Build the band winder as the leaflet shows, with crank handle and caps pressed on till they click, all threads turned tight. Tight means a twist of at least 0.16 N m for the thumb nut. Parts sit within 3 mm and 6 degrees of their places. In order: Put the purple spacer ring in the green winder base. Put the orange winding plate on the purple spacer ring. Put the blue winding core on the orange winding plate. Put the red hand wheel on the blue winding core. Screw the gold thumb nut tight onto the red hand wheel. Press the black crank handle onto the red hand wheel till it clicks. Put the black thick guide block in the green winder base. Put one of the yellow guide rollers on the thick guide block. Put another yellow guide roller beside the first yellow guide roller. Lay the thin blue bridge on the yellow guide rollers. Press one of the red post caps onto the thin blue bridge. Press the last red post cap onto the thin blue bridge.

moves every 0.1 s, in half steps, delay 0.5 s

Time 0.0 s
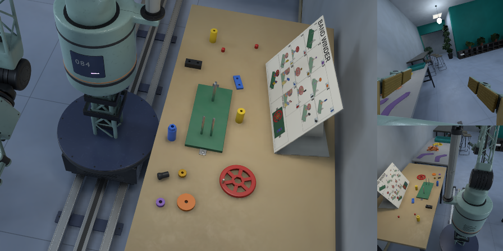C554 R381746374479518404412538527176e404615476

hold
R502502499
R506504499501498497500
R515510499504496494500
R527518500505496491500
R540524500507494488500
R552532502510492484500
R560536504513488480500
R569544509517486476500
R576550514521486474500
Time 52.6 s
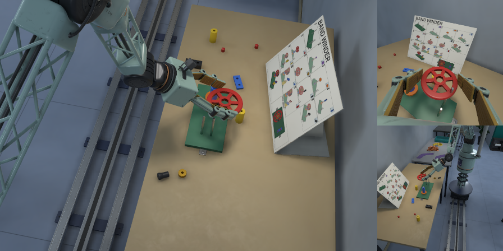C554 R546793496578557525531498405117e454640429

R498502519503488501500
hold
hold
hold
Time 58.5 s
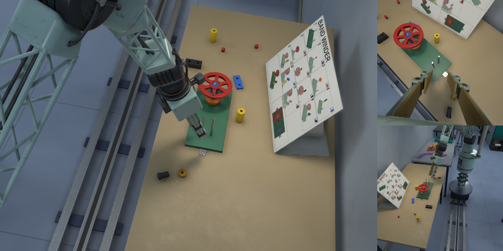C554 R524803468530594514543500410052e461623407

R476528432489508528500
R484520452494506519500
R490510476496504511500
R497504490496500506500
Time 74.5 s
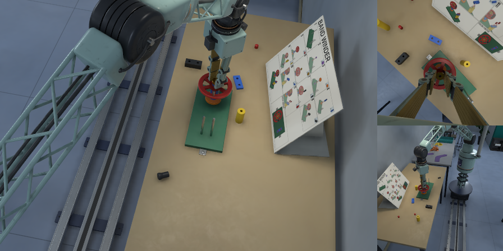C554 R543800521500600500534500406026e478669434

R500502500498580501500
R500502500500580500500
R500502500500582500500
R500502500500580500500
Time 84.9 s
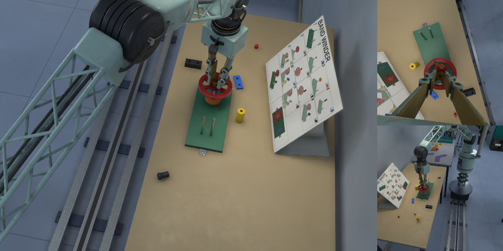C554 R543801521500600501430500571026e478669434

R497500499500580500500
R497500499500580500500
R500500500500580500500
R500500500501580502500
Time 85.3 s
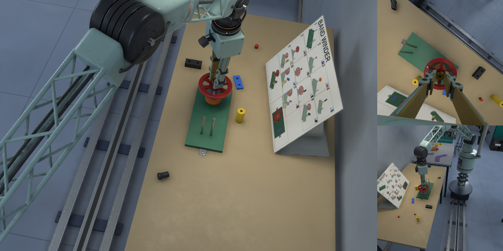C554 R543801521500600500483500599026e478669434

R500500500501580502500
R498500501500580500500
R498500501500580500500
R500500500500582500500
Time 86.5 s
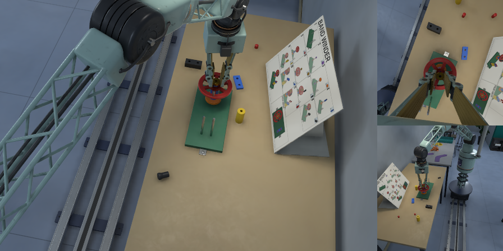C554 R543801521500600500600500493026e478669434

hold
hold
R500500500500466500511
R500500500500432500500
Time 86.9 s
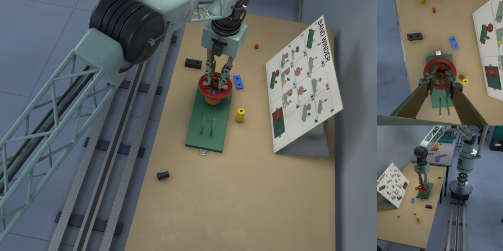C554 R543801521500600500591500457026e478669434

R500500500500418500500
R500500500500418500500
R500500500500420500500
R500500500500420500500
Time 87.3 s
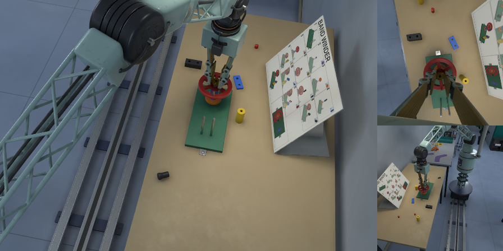C554 R543801521500600500594500465026e478669434

R500500500500420500500
R500500500500420500500
R500500500500420500500
R500500500500420500500
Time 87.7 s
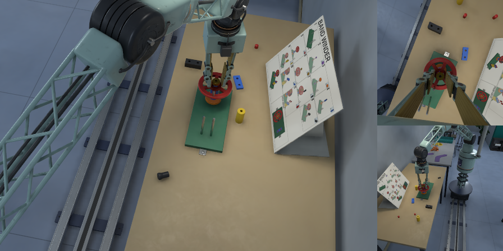C554 R543801521500600500597500525037e478669434

R500500500500420500500
R500500500500420500500
R500500500500420500500
R500500500500418500500
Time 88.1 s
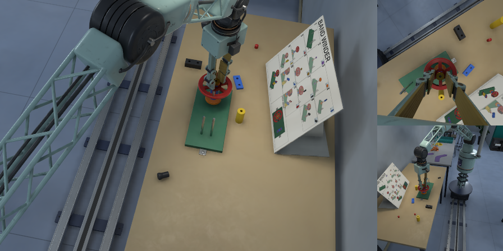C554 R543801521500600500566500575037e478669434

R500500500500418500500
R500500500500420500500
R500500500500420500500
R500500500500420500500
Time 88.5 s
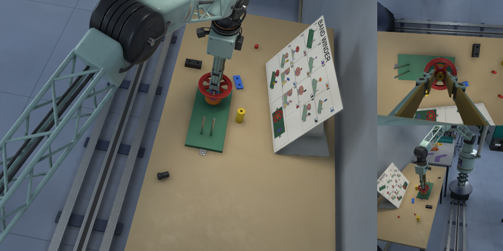C554 R543801521500600500511500599037e478669434

R500500500500420500500
R500500500500420500500
R500500500500420500500
R500500500500420500500
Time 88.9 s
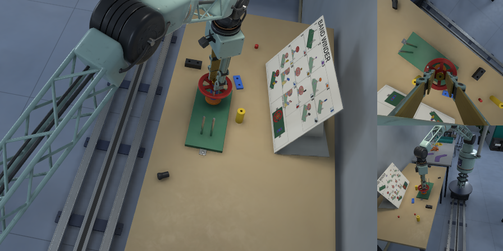C554 R543801521500600500453500588037e478669434

R500500500500420500500
R500500500500420500500
R500500500500420500500
R500500500500420500500
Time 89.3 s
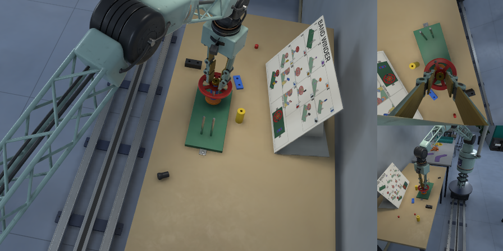C554 R543801521500600500411500546037e478669434

R500500500500420500500
R500500500502420499500
R500500500502420499500
R500500500500420500500
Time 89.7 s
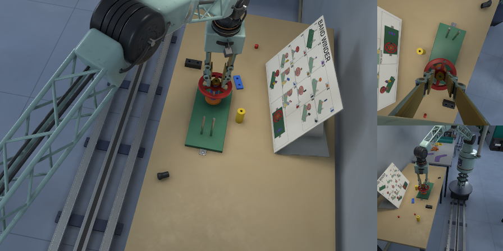C554 R543801521500600500401500487037e478670434

R500500500500420500500
R500500500500420500500
R500498500500420500500
R500500500500420500500
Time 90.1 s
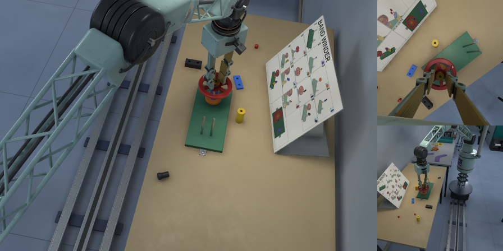C554 R543801520500600500425500433037e478669434

R500502500500418500500
R500500500500418500500
R500500500500420500500
R500500500500420500500
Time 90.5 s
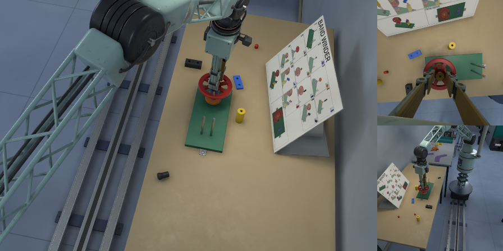C554 R543801521500600500476500403037e478669434

R500500500500424500500
R500500500500450500500
hold
hold
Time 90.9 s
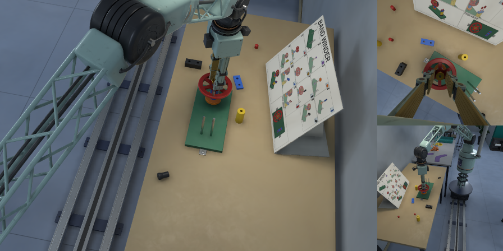C554 R543801521500600500536500407037e478670434

hold
R500500500500534500463
R500500500500566500500
R500500500500580500500
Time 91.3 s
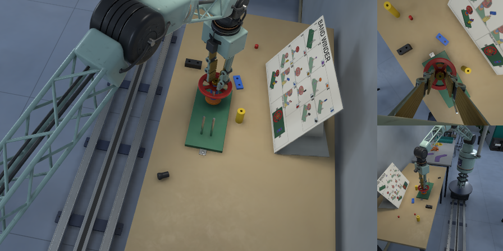C554 R543801521500600500568500427037e478670434

R500500500500582500500
R500500500500582500500
R500500500500580500500
R500500500500580500500
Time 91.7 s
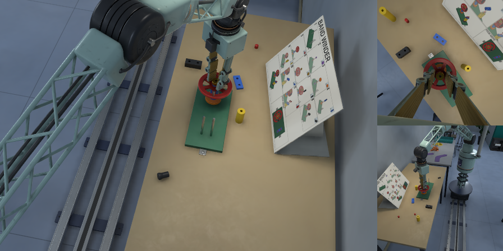C554 R543801521500600500548500413037e478670434

R500500500500580500500
R500500500500580500500
R500500500500580500500
R500500500500580500500
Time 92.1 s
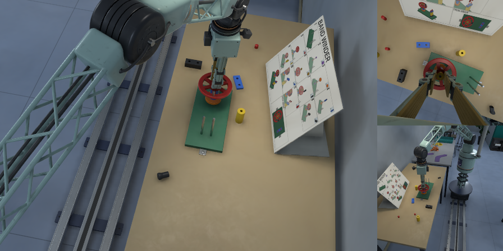C554 R543801521500600500490500401026e478669434

R500500500500580500500
R500500500500582500500
R500500500500582500500
R500500500500580500500
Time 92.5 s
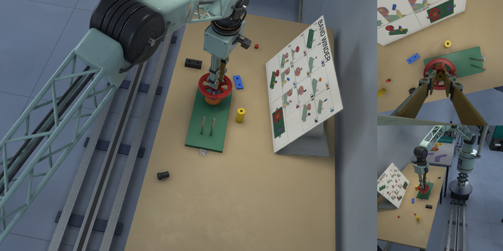C554 R543801521500600500435500424026e478669434

R500500500500580500500
R500500500500580500500
R500500500498580501500
R500500500498580501500
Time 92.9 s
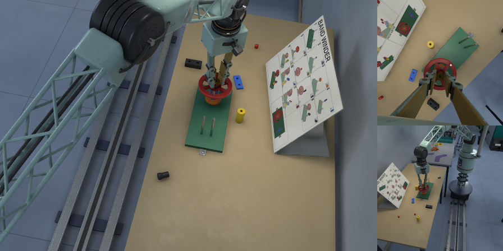C554 R543801521500600500403500475026e478669434

R499500498500580500500
R499500498502580499500
R499500498500580500500
R500500500499580503500
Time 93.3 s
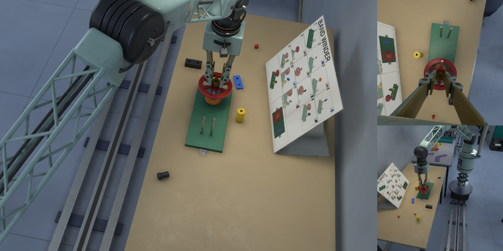C554 R543801521500600500406500534026e478670434

R500500500499582503500
R500500500500582500500
R499500498499580498500
R499500498500580500500
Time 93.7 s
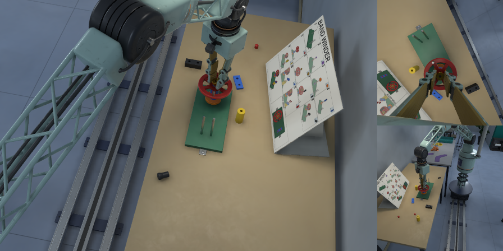C554 R543801521500600500441500581026e478669434

R500500500500580500500
R500500500500580500500
R500500500500580500500
R500502500501580502500
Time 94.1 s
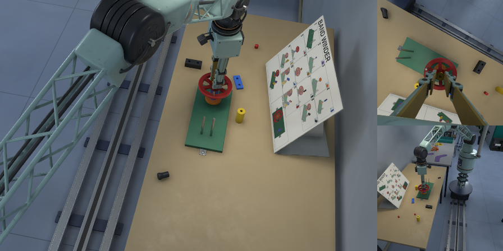C554 R543802521500600500498500600026e478669434

R500502500500580500500
R500502500500580500500
R500502500500580500500
R500502500500582500500
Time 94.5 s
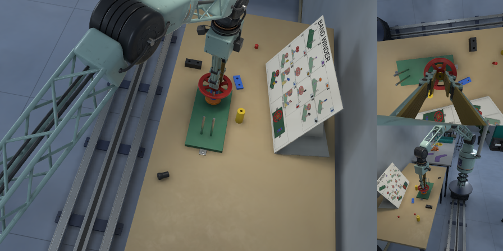C554 R543802521500600500548500588026e478669434

R500502500500582500500
R500502500500580500500
R500502500500580500500
R500502500500576500500
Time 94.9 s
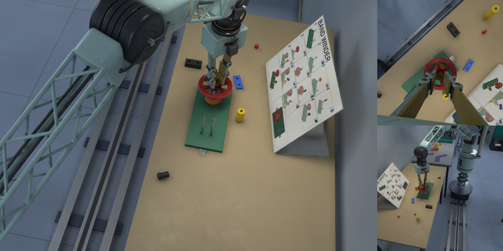C554 R543802521500600500592500538026e478669434

R500502500500550500500
R500502500500520500500
hold
hold
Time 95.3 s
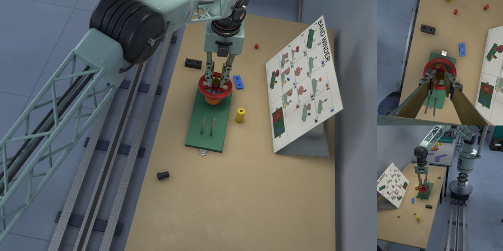C554 R543802521500600500598500479026e478669434

R500502500500464500511
R500502500500430500500
R500502500500418500500
R500500500500418500500
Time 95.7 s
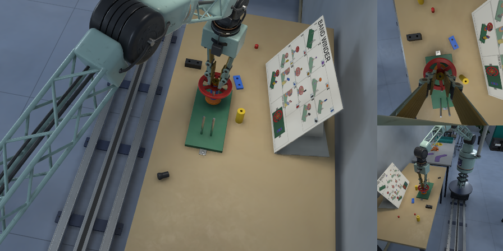C554 R543802521500600500590500457026e478669434

R500498500500418500500
R500498500500418500500
R500500500500418500500
R500500500500418500500
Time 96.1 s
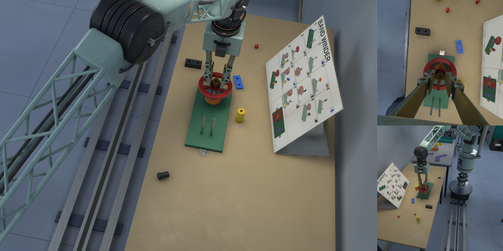C554 R543802521500600500600500495037e478670434

R500500500500418500500
R500500500500418500500
R500500500500418500500
R500500500500418500500
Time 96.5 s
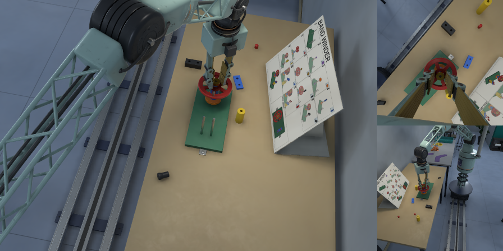C554 R543802521500600500584500554037e478669434

R500500500500418500500
R500500500500420500500
R500500500500420500500
R500500500500418500500
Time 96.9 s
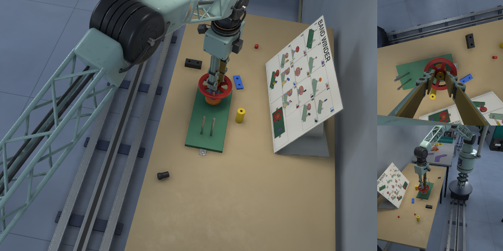C554 R543802520500600500537500593037e478669434

R500500500500418500500
R500500500500418500500
R500500500500418500500
R500500500500418500500
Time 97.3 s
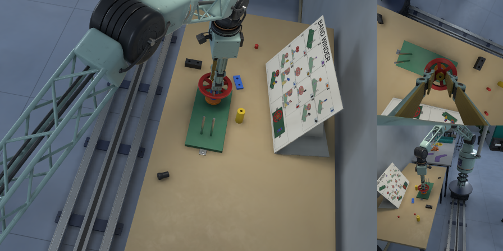C554 R543802520500600500478500597037e478669434

R500500500500418500500
R500500500500418500500
R500500500500418500500
R500500500500418500500
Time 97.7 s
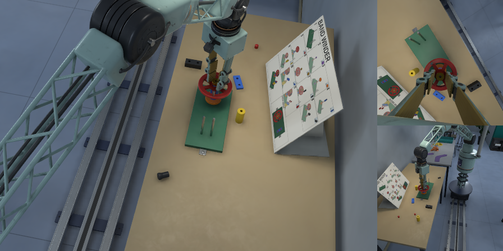C554 R543802521500600500425500567037e478669434

R500500500500420500500
R500500500500420500500
R500500500500418500500
R500500500500418500500
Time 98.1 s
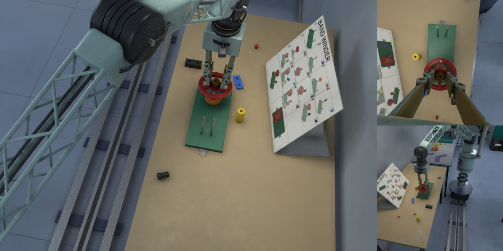C554 R543802521500600500401500511037e478670434

R500500500502418499500
R500500500502418499500
R500500500500418500500
R500500500500420500500
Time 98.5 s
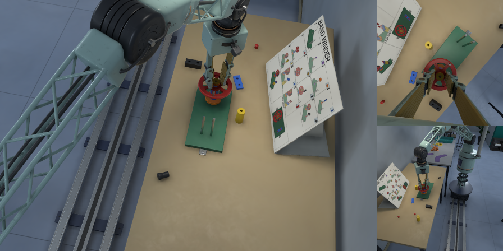C554 R543802521500600500412499452037e478670434

R500500500500420500500
R500498500500418500500
R500500500500418500500
R500502500500418500500
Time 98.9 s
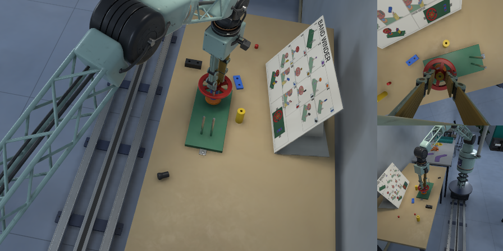C554 R543802521500600500456500410037e478669434

R500500500500418500500
R500500500500440500500
R500500500500472500500
hold
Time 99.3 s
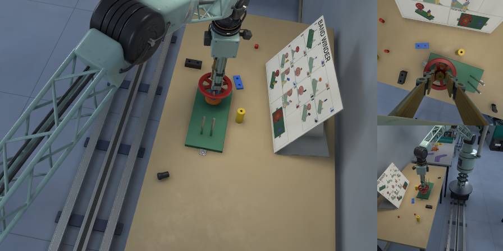C554 R543802521500600500515500401037e478670434

hold
R500500500500508500463
R500500500500534500500
R500500500500564500500
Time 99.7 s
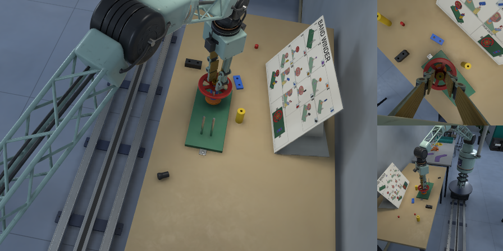C554 R543802521500600500556500417037e478670434

R500500500500580500500
R500500500500582500500
R500500500500580500500
R500500500500580500500
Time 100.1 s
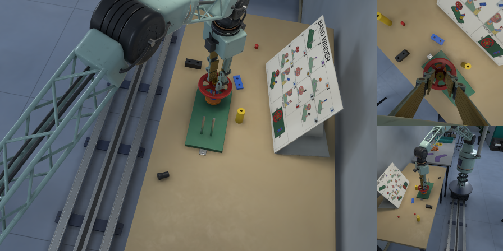C554 R543802521500600500547500412027e478670434

R500500500500580500500
R500500500500580500500
R500500500500582500500
R500500500500582500500
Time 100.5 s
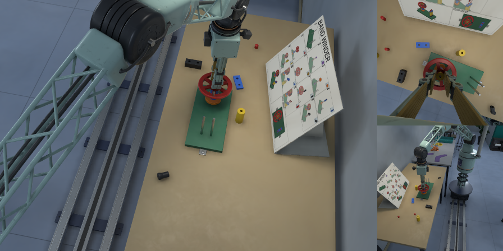C554 R543802521500600500489500401026e478670434

R500500500500580500500
R500500500500580500500
R500500500500580500500
R500500500500580500500
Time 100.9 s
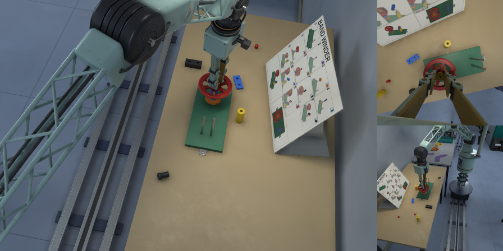C554 R543802521500600500434500425026e478669434

R500500500500580500500
R500500500500580500500
R500500500500582500500
R500500500500582500500
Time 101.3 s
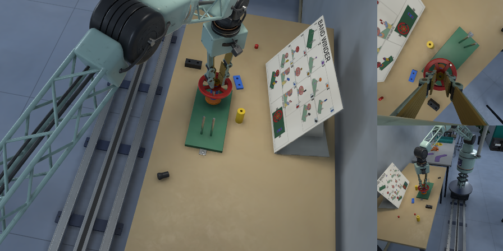C554 R543802521500600500403500475026e478669434

R500500500500580500500
R500500500500580500500
R500500500500580500500
R500502500501580502500
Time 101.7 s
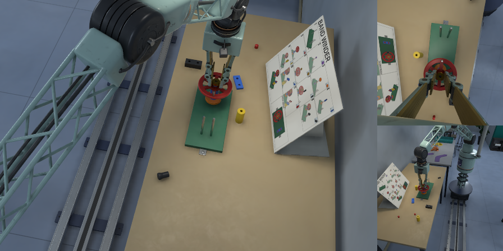C554 R543802521500600500404500527026e478669434

R500502500501582502500
R500500500500582500500
R500500500498582501500
R500500500500582500500
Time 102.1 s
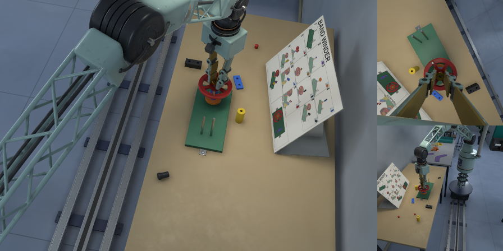C554 R543802521500600500442500582026e478669434

R500500500500584500500
R499500498500584500500
R500500500500580500500
R500500500500582500500
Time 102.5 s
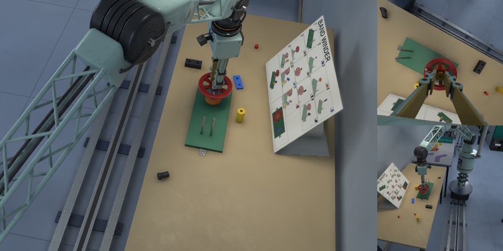C554 R543802521500600500498500600027e478670434

R500500500500574500500
R500500500500542500500
hold
hold
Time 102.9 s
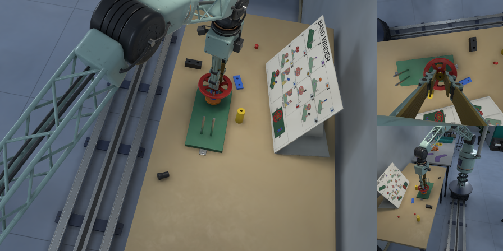C554 R543802521500600500555500583027e478670434

R500500500500532500500
R500500500500556500500
R500500500500544500500
hold
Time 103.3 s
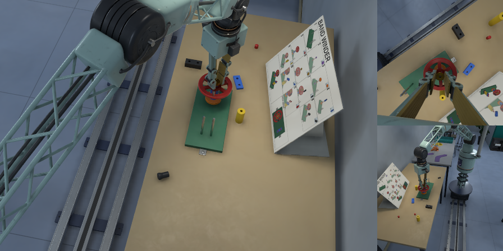C554 R543802521500600500579500561026e478670434

hold
hold
R500500500500500500513
hold
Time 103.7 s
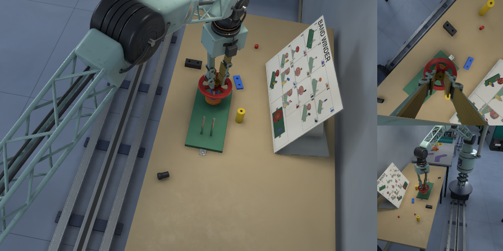C554 R543802521500600500592500538026e478670434

hold
hold
hold
hold
R500484500500500500510
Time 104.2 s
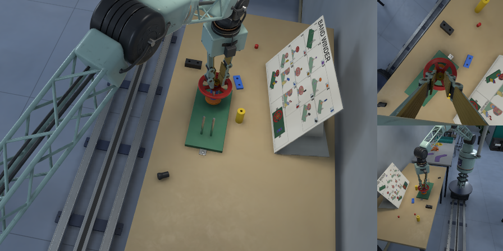C554 R543802521500600500593500537026e478670434

R498468496500498500500
R489458481500488500500
R478462464500476500500
R469470446500468500500
R463480433498464501500
